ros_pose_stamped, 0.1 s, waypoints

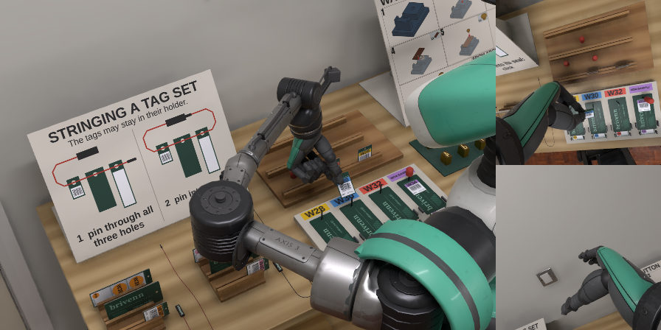R 457 -237 1324, 80 49 -34, 59 -75 31, 96, tips 15 -12 123, 21 106 124, 4 106 125, -13 107 122, -28 104 102. L 401 -59 944, -67 -15 -72, -73 -4 68, 0, tips 15 -39 124, 17 -51 125, 7 -44 65, -10 -41 58, -21 -41 52. Camera -266 766 1995, 54 -49 -69, -71 -70 -7
right_pose: {position: {x: 0.4571, y: -0.2366, z: 1.3242}, orientation: {x: -0.740, y: -0.351, z: -0.570, w: 0.059}}
right_gripper: {position: 0.0960}
right_thumb: {thumb_x: 0.0149, thumb_y: -0.0120, thumb_z: 0.1231}
right_index: {index_x: 0.0211, index_y: 0.1056, index_z: 0.1242}
right_middle: {middle_x: 0.0039, middle_y: 0.1063, middle_z: 0.1253}
right_ring: {ring_x: -0.0125, ring_y: 0.1067, ring_z: 0.1216}
right_little: {little_x: -0.0281, little_y: 0.1044, little_z: 0.1022}
left_pose: {position: {x: 0.4011, y: -0.0590, z: 0.9442}, orientation: {x: 0.689, y: -0.623, z: -0.215, w: 0.303}}
left_gripper: {position: 0.0000}
left_thumb: {thumb_x: 0.0152, thumb_y: -0.0392, thumb_z: 0.1240}
left_index: {index_x: 0.0170, index_y: -0.0506, index_z: 0.1254}
left_middle: {middle_x: 0.0065, middle_y: -0.0445, middle_z: 0.0646}
left_ring: {ring_x: -0.0099, ring_y: -0.0415, ring_z: 0.0579}
left_little: {little_x: -0.0214, little_y: -0.0408, little_z: 0.0525}

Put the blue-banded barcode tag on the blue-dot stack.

right_pose: {position: {x: 0.4571, y: -0.2367, z: 1.3242}, orientation: {x: -0.740, y: -0.351, z: -0.571, w: 0.059}}
left_pose: {position: {x: 0.3805, y: -0.0684, z: 0.9273}, orientation: {x: 0.700, y: -0.552, z: -0.307, w: 0.333}}
left_gripper: {position: 0.0004}
left_thumb: {thumb_x: 0.0161, thumb_y: -0.0461, thumb_z: 0.1219}
left_index: {index_x: 0.0184, index_y: -0.0446, index_z: 0.1229}
left_middle: {middle_x: 0.0065, middle_y: -0.0446, middle_z: 0.0647}
left_ring: {ring_x: -0.0094, ring_y: -0.0402, ring_z: 0.0588}
left_little: {little_x: -0.0211, little_y: -0.0408, little_z: 0.0524}
